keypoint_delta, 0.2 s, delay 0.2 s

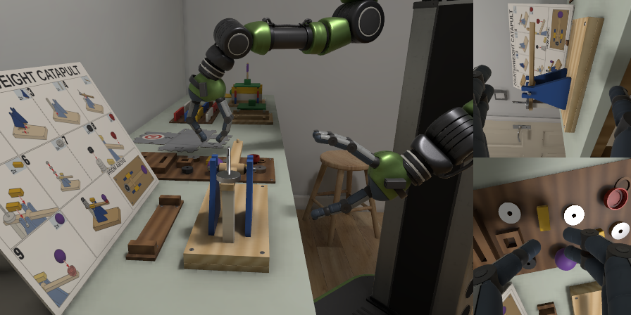R -61 224 860, 8 100 -2, 98 -8 -16, 25, tips 0 -22 145, 12 20 147, -12 21 147. L 151 231 596, -100 4 7, 4 100 0, 126, tips 0 75 145, 12 -74 147, -12 -74 147. Base. Camera 1069, 0 31 95, 100 0 0

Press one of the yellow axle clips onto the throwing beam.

R496530513494500502503500500t500500500i500500500m500500500 L500500500500500500500500499 B500500500
